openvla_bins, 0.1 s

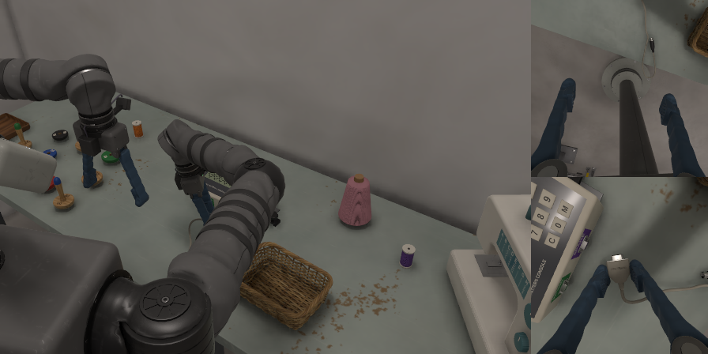R -149 105 1363, 23 77 60, 4 60 -80, 30. L -315 26 1073, 2 80 60, 89 26 -37, 124. Camera 975, -2 -80 -61

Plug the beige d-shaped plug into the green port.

122 128 133 128 108 114 1 128 128 128 128 128 128 255
